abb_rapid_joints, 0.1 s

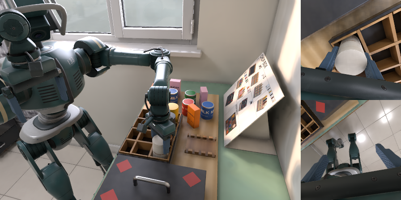R joints 143 44 -102 114 -45 98 -111, 314 -161 342, 0 0 -100, 0 -100 0, 110. L joints 89 26 -90 86 -90 90 -49, 504 96 93, -1 0 -100, -95 33 0, 56. Torso joints 352. Base. Camera 832 -353 638, -53 66 -53, 80 60 -5
T_ROB_R: MoveAbsJ [143.2,44.2,-102.5,114.2,-45.5,98.3,-111.0], vmax, fine, tool0;
T_ROB_R: g_MoveTo 110.0;
T_ROB_L: MoveAbsJ [89.3,25.9,-90.0,85.8,-90.2,89.6,-49.2], vmax, fine, tool0;
T_ROB_L: g_MoveTo 56.1;
Set_torso [351.6];
Set_base [0.0,0.0,0.0];

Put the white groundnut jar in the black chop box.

T_ROB_L: g_MoveTo 66.1;
Set_base [-0.2,0.0,0.0];
